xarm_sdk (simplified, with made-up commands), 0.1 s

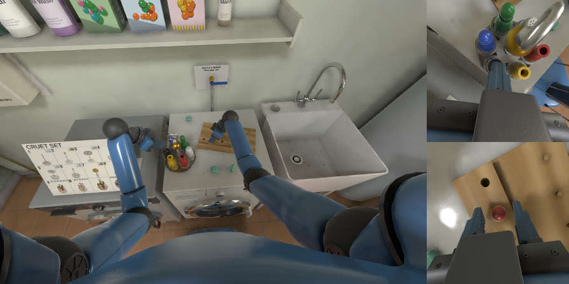R 651 -51 53, 20 35 -92, 87 -49 0, 47. L 524 199 198, 25 -42 -87, -86 -51 0, 0. Base. Camera 102 -6 813, 56 -5 -83, -8 -100 0
right.set_servo_cartesian([651.2, -50.7, 53.2, 179.8, -23.7, 60.9])
right.set_gripper_position(424)
left.set_servo_cartesian([524.1, 199.3, 198.4, -179.9, -29.3, -59.3])
left.set_gripper_position(0)
base.move(0.0, 0.0, 0.0)

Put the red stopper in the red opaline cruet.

right.set_servo_cartesian([651.4, -50.7, 44.8, 179.8, -23.7, 60.9])
right.set_gripper_position(63)
left.set_servo_cartesian([523.9, 199.1, 198.1, -179.9, -29.3, -59.3])
base.move(-0.1, -0.1, 0.0)
